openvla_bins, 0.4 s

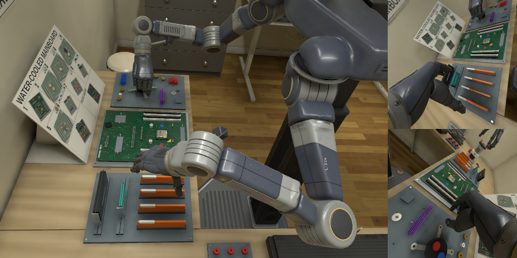R -180 -152 1181, -10 69 71, 16 72 -68, 11, tips 15 28 125, 16 65 125, 7 43 74, -10 40 66, -21 39 60. L -80 122 755, -10 69 72, 75 53 -40, 96, tips 15 12 123, 21 -106 124, 4 -106 125, -13 -107 122, -28 -104 102. Base. Camera 825, 10 -69 -72

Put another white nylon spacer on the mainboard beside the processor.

115 75 177 125 150 150 30 128 128 128 128 128 128 128 128 128 128 128 128 128 128 128 128 128 128 128 128 128 255 128 128 128 128 128 128 128 128 128 128 128 128 128 128 128 128 128 128
